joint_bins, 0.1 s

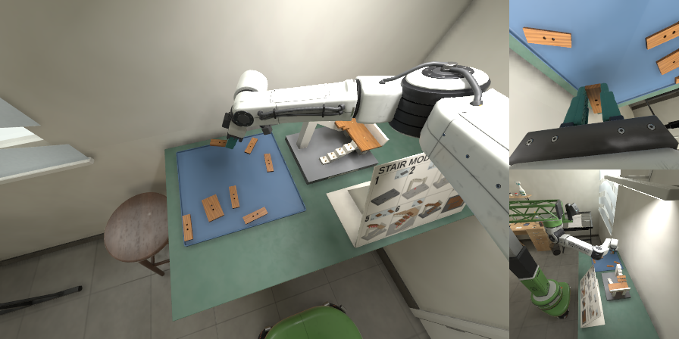R joints 34 77 -105 94 77 -56 -5, 911 139 117, 14 32 -94, -92 38 -1, 24. Torso joints 567. Base. Head -17 60. Camera 506 175 611, 48 -15 -87, -29 -96 0

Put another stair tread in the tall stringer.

138 133 128 139 126 126 142 44 128 128 128 128 128 128
